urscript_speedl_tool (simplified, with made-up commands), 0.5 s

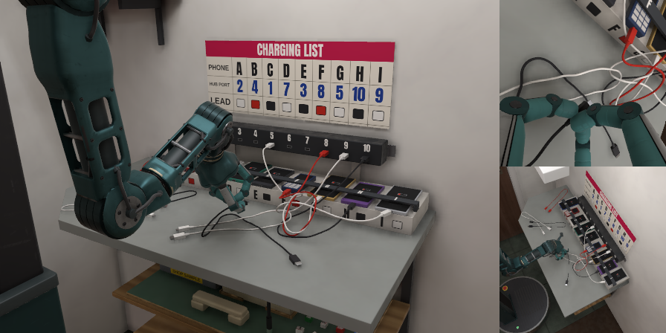R -30 422 967, 46 85 25, 79 -26 -56, 7, tips 0 -15 136, -5 -3 127, -13 8 137. Base. Camera 491, -1 33 95, 100 3 0

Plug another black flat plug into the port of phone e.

speedl(in_tool([0.168, -0.081, 0.087, 0.34, 0.19, -0.74]), a=5)
rq_move(255)
set_thumb([0.000, 0.000, 0.000])
set_index([0.000, 0.000, 0.000])
set_middle([0.000, 0.000, 0.000])
set_base([0.000, 0.000, 0.000])
